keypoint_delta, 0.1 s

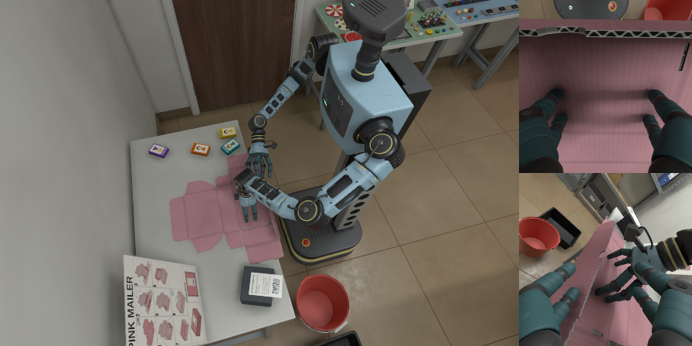R -10 1120 684, 5 44 -90, -57 -72 -39, 72, tips 18 -44 131, 19 44 131, -19 44 131, -19 -44 131. L -62 1201 575, 0 100 0, 23 0 -97, 105, tips 19 60 131, 19 -61 131, -19 -60 131, -19 60 131. Base. Camera 2016, -1 85 53, 100 1 0

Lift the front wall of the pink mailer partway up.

R497501499501502500497495498t500500500i500500500m500500500r500512500 L501509499499501505502501496t500499500i500498500m500502501r500498501
